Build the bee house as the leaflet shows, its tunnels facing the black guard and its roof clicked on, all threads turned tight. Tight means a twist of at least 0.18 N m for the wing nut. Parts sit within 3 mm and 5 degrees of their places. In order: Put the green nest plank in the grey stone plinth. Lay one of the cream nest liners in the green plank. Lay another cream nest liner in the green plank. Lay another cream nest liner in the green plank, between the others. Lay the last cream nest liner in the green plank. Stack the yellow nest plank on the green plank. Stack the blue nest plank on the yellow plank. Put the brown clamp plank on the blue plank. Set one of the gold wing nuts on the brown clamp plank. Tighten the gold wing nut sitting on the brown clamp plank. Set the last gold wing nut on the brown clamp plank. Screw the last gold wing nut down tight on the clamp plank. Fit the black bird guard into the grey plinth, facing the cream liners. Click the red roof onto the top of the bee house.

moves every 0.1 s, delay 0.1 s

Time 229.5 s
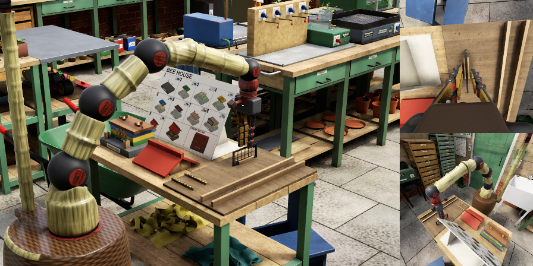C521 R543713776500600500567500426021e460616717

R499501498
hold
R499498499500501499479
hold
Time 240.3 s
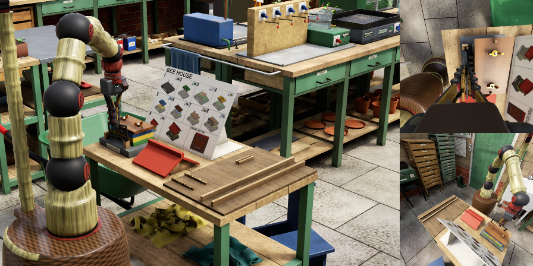C521 R417704810501600500574500567004e404595714

R500489498501500501500
R500481498
R500476498501499501500
R500482498
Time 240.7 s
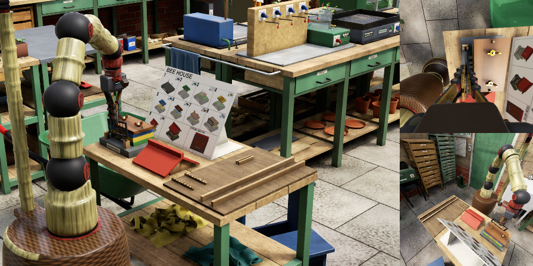C521 R417700810500600501574500567004e404594712

R500495499
R500507499
R500509499
hold
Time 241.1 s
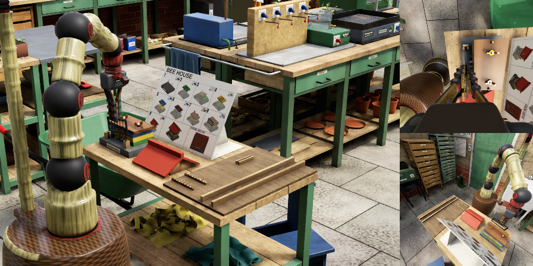C521 R417700810499600501574500568004e404594712

hold
hold
hold
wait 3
R499499499
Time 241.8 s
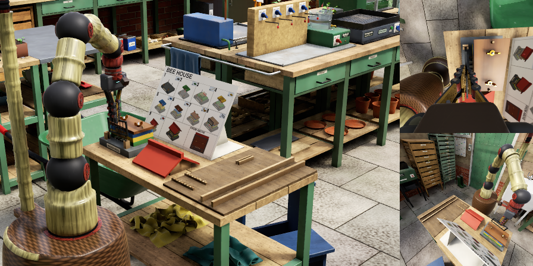C521 R417700810499600501574500568004e404594712

R498500500
R498502501500500499500
R498503501
R498503500
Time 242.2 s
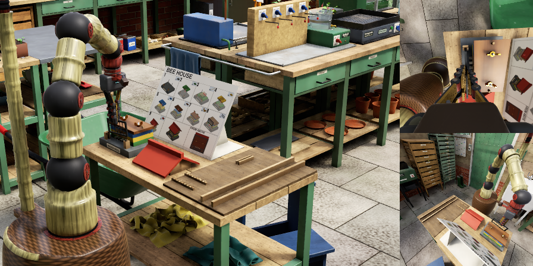C521 R417701810500600501574499568004e404594712

R499503499
R500503498
R500504498
R500504499
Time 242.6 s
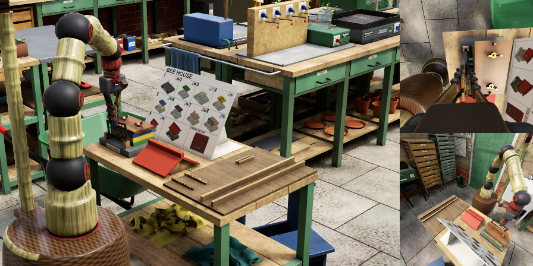C521 R416703811500600501574499568004e404595713

R500504499
R500504499
R500503498
R500503498
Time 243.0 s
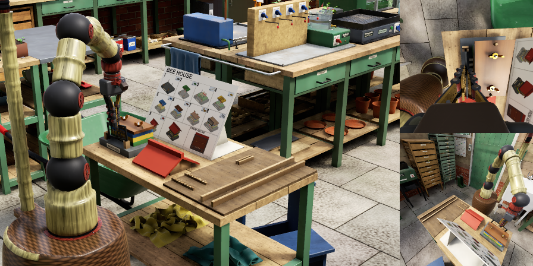C521 R416705811500600501574499568004e404595714

R500504498
R500506498
R500498499500500500500
hold
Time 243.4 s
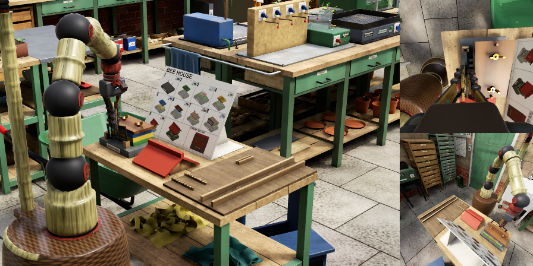C521 R416707811501600500574499568004e404596715

hold
R500498497
hold
hold
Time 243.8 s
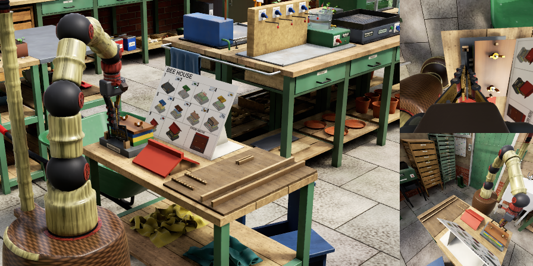C521 R416706811501600500574499568004e404596715

R500497499
R500488499
R500479499501500501500
R500473499
R500477498500501501500
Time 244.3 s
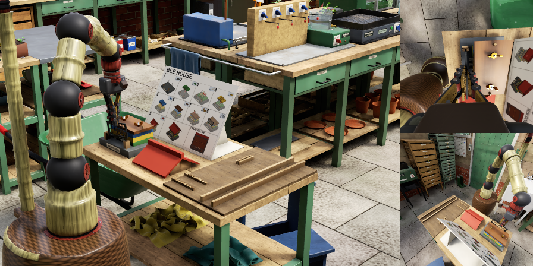C521 R416702811500600501574499568004e404595713

R499491499
R499506499
R500510499
hold
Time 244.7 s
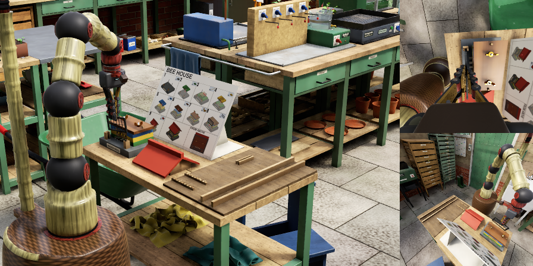C521 R416698811500600501574500567004e404594712

hold
hold
hold
hold
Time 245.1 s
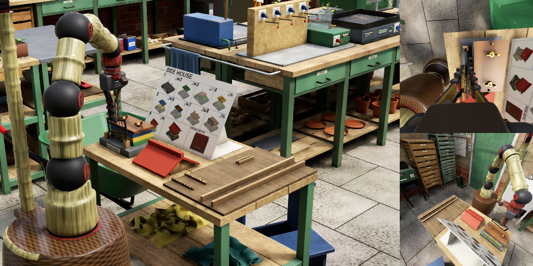C521 R416700811500600501574500567004e404594713

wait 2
R499499499
R499502499
R500504499500499500500
R500504499
R500504498
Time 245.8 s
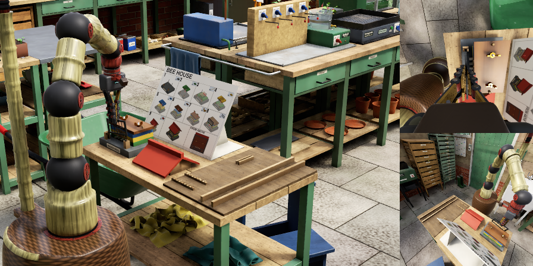C521 R416701811500600501574500567004e404595713

R500504498
R500504498
R500504499
R500504499
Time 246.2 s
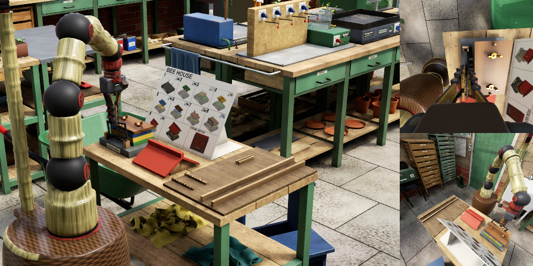C521 R416703811500600501574500568004e404595714

R500504499
R500504498
R499504498
R499504498
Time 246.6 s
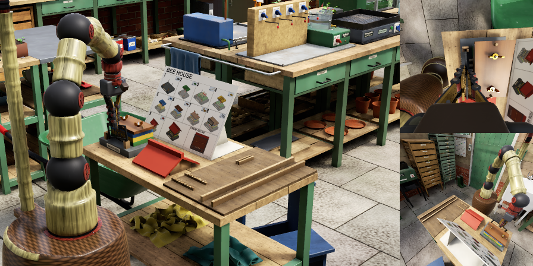C521 R416706811500600501574500568004e404596715

R500504498
R500506498501500500500
R501507498
R500497498500500500500
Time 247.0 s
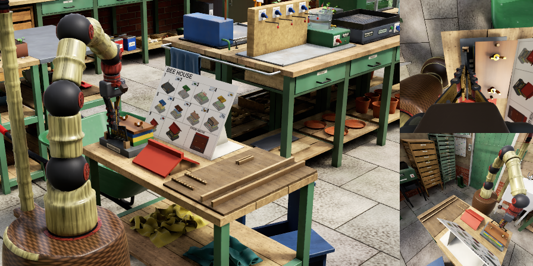C521 R416707811500600500574499568004e404596715

hold
hold
hold
hold
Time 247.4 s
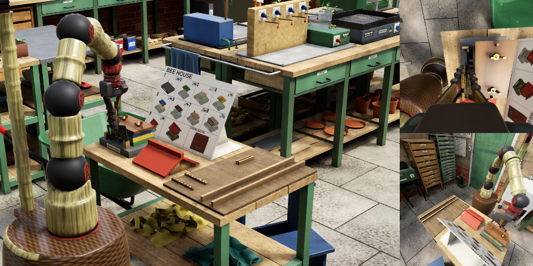C521 R416707811500600500574500568004e404596715

hold
R501496497502500502500
R502494497504500503500
R502492496506499504500
R502491496507499505500
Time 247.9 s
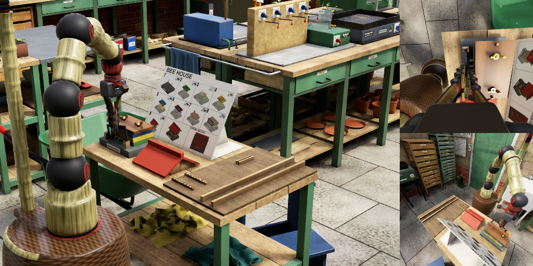C521 R416706811498600503574499568004e404595713

R502490496508500506500
R502490497508500507500
R501491497507500506500
R500493499506500505500
